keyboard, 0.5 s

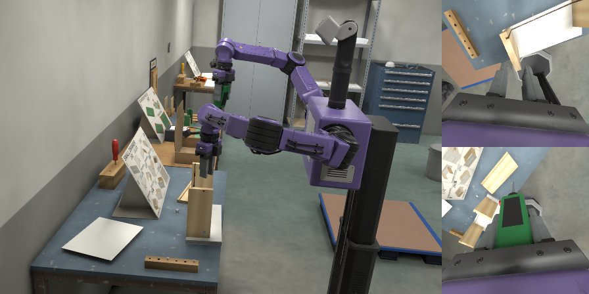R 35 415 1843, 0 100 0, 70 0 71, 46. L -9 596 1413, -2 100 2, 53 -1 85, 28. Base. Camera 878, 2 33 94, 100 -7 0

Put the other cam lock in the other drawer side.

R> x10 L> w1 B 4 0 -2.7
